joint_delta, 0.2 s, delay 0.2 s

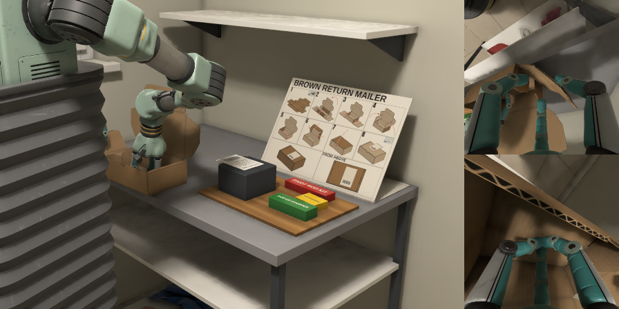R joints 62 12 -98 77 79 -66 13, 499 30 16, 13 24 -96, 21 94 26, 0, tips 0 -5 143, 5 4 144, -5 3 145. L joints 16 26 -14 109 74 -112 -43, 487 226 92, 34 -25 -91, 25 95 -17, 50, tips 0 33 146, 29 -17 147, -28 -16 147. Torso joints 457. Base. Camera -701 -956 592, 82 48 -31, 51 -86 1

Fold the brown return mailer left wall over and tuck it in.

R493496499488498507492524t500519489i476485481m527484478 L622507386504706338744499t500498500i500500500m500500500 B500500500
